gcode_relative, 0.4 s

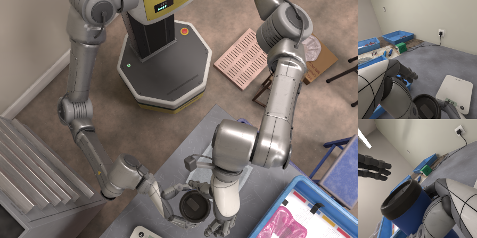R 702 -301 184, 49 85 -21, 87 -50 0, 71, tips 12 8 134, 24 94 136, 6 96 135, -12 97 131. L 700 -303 307, -7 -44 -89, -99 17 0, 104, tips 9 10 133, 25 -112 135, 7 -113 135, -11 -113 131. Camera 609 -308 1017, -17 12 -98, 55 83 0

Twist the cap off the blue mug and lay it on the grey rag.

T1 G91 G1 X-0.2 Y0.4 Z0.4 A0.0 B0.0 C0.0 S55.9
T2 G91 G1 X1.1 Y-3.0 Z-6.4
